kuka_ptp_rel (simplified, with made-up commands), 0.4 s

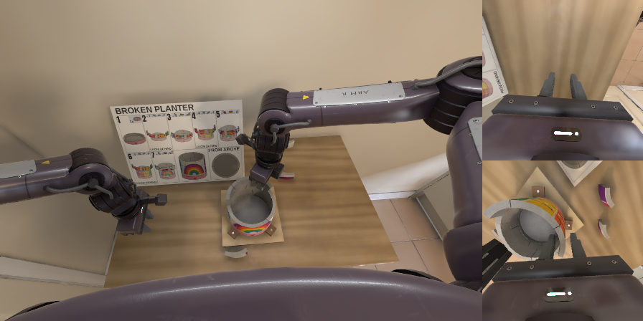R joints 93 30 -110 105 -72 -2 112, 429 -99 135, 0 0 -100, 80 -60 0, 30. L joints 94 63 -125 122 -61 -14 -127, 344 263 81, 0 0 -100, -100 1 0, 30. Torso joints 821. Base. Camera 128 -4 701, 56 -5 -82, -8 -100 0

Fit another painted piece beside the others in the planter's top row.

R: PTP_REL {A1 1.97, A2 0.24, A3 0.11, A4 1.02, A5 -0.66, A6 1.61, A7 0.77}
L: PTP_REL {A1 -0.30, A2 -0.16, A3 -0.11, A4 -0.27, A5 0.36, A6 -0.16, A7 -0.17}
SET_torso({t1 2.2})
